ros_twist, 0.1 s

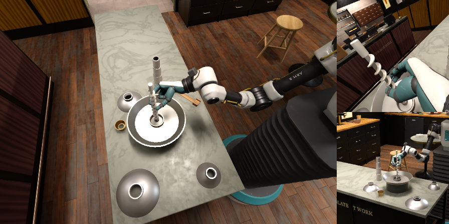R 664 -265 1006, 73 49 -47, 55 -83 -1, 18, tips 15 29 125, 24 62 125, 6 61 125, -10 43 56, -22 42 51. Base. Camera 689 74 1537, -11 -48 -87, -97 25 -1

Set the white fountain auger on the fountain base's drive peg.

twist: {linear: {x: 0.000, y: 0.002, z: -0.027}, angular: {x: 0.00, y: 0.00, z: 0.00}}
gripper: {position: 0.003}
thumb: {thumb_x: 0.000, thumb_y: 0.000, thumb_z: 0.000}
index: {index_x: 0.000, index_y: 0.000, index_z: 0.000}
middle: {middle_x: 0.000, middle_y: 0.000, middle_z: 0.000}
ring: {ring_x: 0.000, ring_y: 0.000, ring_z: 0.000}
little: {little_x: 0.000, little_y: 0.000, little_z: 0.000}
cmd_vel: {linear: {x: 0.000, y: 0.000}, angular: {z: 0.00}}
